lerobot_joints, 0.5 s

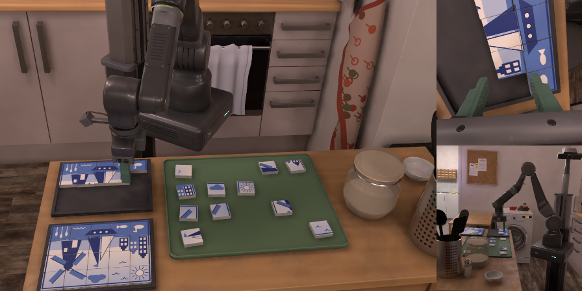R joints 73 36 96 -2 53 -96, 116 -431 47, -5 8 -100, -40 91 9, 54. Torso joints 490. Base. Camera 659 -1194 825, -30 74 -60, 91 41 6
{"j1.pos": 73.1, "j2.pos": 36.1, "j3.pos": 96.1, "j4.pos": -1.9, "j5.pos": 52.8, "j6.pos": -95.8, "grip.pos": 49, "t1.pos": 489.8, "forward.pos": 0.0, "left.pos": 0.0, "turn_left.pos": 0.0}

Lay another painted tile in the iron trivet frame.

{"j1.pos": 62.0, "j2.pos": 34.5, "j3.pos": 96.6, "j4.pos": -0.2, "j5.pos": 51.2, "j6.pos": -40.3, "grip.pos": 49, "t1.pos": 489.8, "forward.pos": -0.1, "left.pos": -0.1, "turn_left.pos": 0.0}
